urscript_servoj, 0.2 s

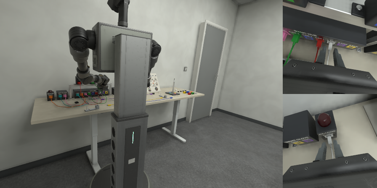R joints 30 10 3 65 -24 -53 15, 720 -325 61, 63 7 -77, 10 -100 -1, 24. L joints 44 -5 -60 55 -1 -65 65, 689 -6 65, 63 6 -77, 10 -100 0, 24. Torso joints 851. Base. Camera -838 346 429, 84 -49 -23, -49 -87 6
servoj([0.5181, 0.1794, 0.0493, 1.1382, -0.4269, -0.9288, 0.2596]) # right
rq_move(200) # right
servoj([0.7746, -0.0826, -1.0447, 0.9574, -0.0167, -1.1271, 1.1387]) # left
rq_move(200) # left
set_torso([0.851])
set_base([0.000, 0.000, 0.0000])

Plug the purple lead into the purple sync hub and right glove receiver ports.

servoj([0.4855, 0.1422, 0.1878, 1.2441, -0.5785, -1.0506, 0.3452]) # right
servoj([0.7067, 0.0072, -1.0924, 1.2524, 0.0280, -1.3203, 1.1534]) # left
set_base([0.000, 0.000, -0.0003])
